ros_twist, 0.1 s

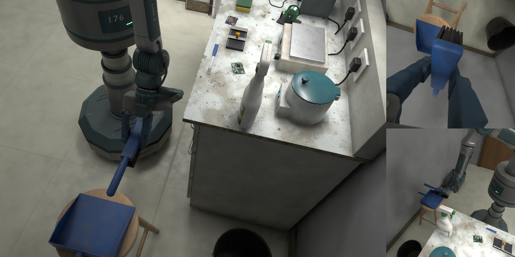R 608 -146 772, 38 -39 -84, 71 71 0, 35. Camera 1074 -300 1541, -46 34 -82, 52 85 6

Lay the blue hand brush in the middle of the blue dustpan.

twist: {linear: {x: 0.039, y: -0.206, z: -0.122}, angular: {x: 0.00, y: 0.00, z: 0.00}}
gripper: {position: 0.025}
